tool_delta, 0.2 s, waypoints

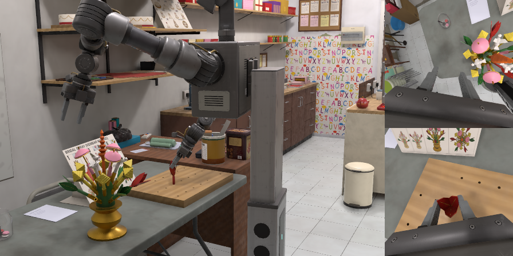R -112 627 2258, -59 81 2, 4 0 100, 42. L -443 271 1618, -33 94 -6, 80 31 51, 51. Base. Camera 769, 0 19 98, 100 2 0

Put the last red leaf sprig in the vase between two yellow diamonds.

R523501469500501500490 L500500500500500501500 B500500500
